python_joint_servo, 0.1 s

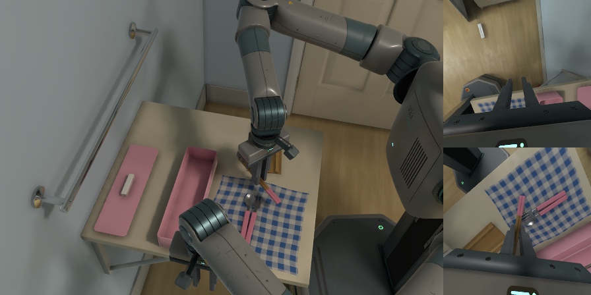R joints 102 23 -100 120 -83 80 -26, 473 -45 58, 0 -1 -100, 85 53 -1, 13. L joints 99 45 -92 98 97 -94 -53, 624 267 112, 0 0 -100, 96 -29 0, 26. Torso joints 579. Base. Camera 616 648 1057, -3 -62 -78, -100 3 2
right.servo_j([1.787, 0.400, -1.753, 2.099, -1.447, 1.396, -0.456])
right.gripper.move(0.013)
left.servo_j([1.734, 0.780, -1.599, 1.716, 1.691, -1.635, -0.924])
left.gripper.move(0.026)
torso.move(0.579)
base.move(0.000, 0.000, 0.000)

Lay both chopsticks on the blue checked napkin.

right.servo_j([1.792, 0.303, -1.757, 2.006, -1.431, 1.375, -0.099])
right.gripper.move(0.000)
left.servo_j([1.732, 0.780, -1.599, 1.717, 1.690, -1.634, -0.923])
